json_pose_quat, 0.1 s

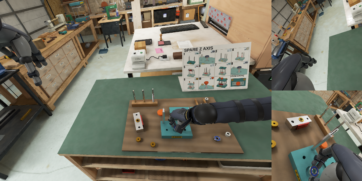R 456 -179 74, -1 0 -100, 100 7 -1, 24, tips 15 26 124, 24 64 125, 6 65 125, -10 42 56, -22 42 51. L 584 221 497, 0 0 -100, -100 0 0, 96, tips 15 12 123, 21 -106 124, 4 -106 125, -13 -107 122, -28 -104 102. Base. Camera 188 97 646, 72 -26 -64, -44 -89 -13
{"right": {"position": [0.456, -0.179, 0.074], "rotation": [0.002, -0.681, -0.733, 0.003], "gripper": 0.024, "thumb": [0.015, 0.026, 0.124], "index": [0.024, 0.064, 0.125], "middle": [0.006, 0.065, 0.125], "ring": [-0.010, 0.042, 0.056], "little": [-0.022, 0.042, 0.051]}, "left": {"position": [0.584, 0.221, 0.497], "rotation": [0.000, 0.707, -0.707, 0.000], "gripper": 0.096, "thumb": [0.015, 0.012, 0.123], "index": [0.021, -0.106, 0.124], "middle": [0.004, -0.106, 0.125], "ring": [-0.013, -0.107, 0.122], "little": [-0.028, -0.104, 0.102]}, "base": [0.000, 0.000, 0.000]}

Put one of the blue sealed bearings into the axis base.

{"right": {"position": [0.459, -0.180, 0.072], "rotation": [-0.002, -0.682, -0.731, 0.001], "gripper": 0.009, "thumb": [0.016, 0.033, 0.122], "index": [0.023, 0.060, 0.124], "middle": [0.006, 0.062, 0.124], "ring": [-0.011, 0.043, 0.056], "little": [-0.021, 0.041, 0.051]}}
